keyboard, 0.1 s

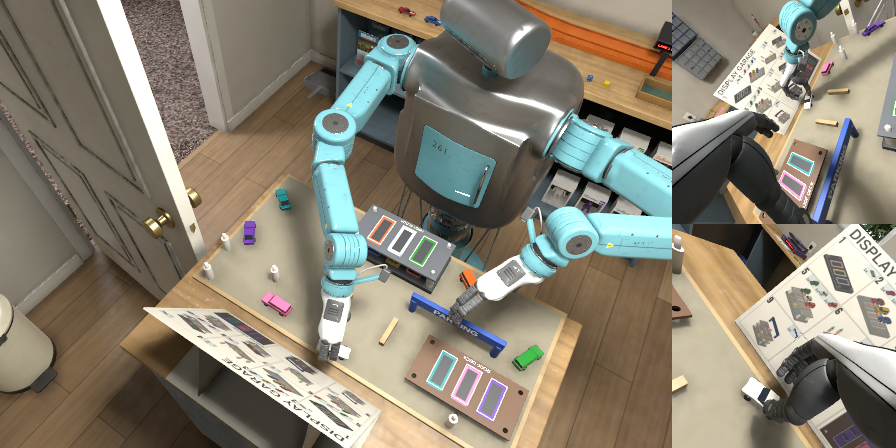R 19 987 413, 0 100 0, -28 0 -96, 37, tips 15 21 124, 21 73 125, 4 73 125. L 306 860 443, 0 100 0, 90 0 44, 96, tips 15 25 116, 21 -118 117, 4 -119 118. Base. Camera 1910, 2 81 59, 100 -2 0

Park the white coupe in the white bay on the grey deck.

R> f7 w1
